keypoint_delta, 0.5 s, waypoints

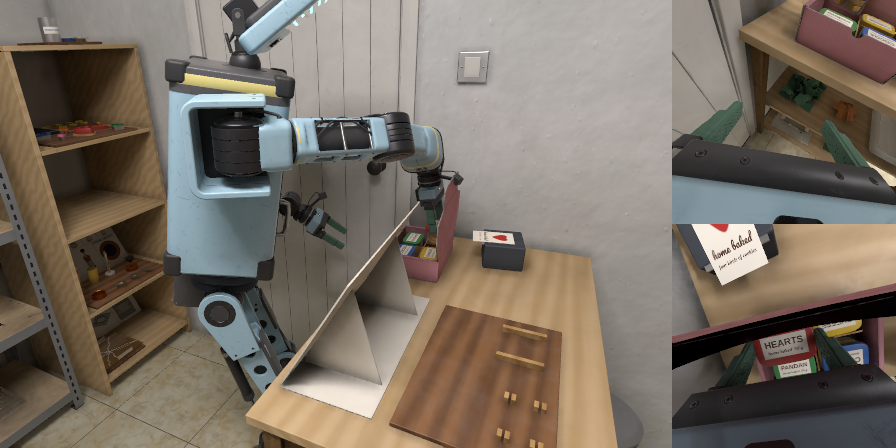R 288 503 1182, 19 98 -8, -42 1 -91, 81. L 2 601 1307, 81 57 -8, -10 0 -100, 110. Base. Camera 1418, -1 39 92, 100 3 0

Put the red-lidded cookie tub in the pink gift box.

R502541501497500491505500509 L500500500500500500500499500 B500500500
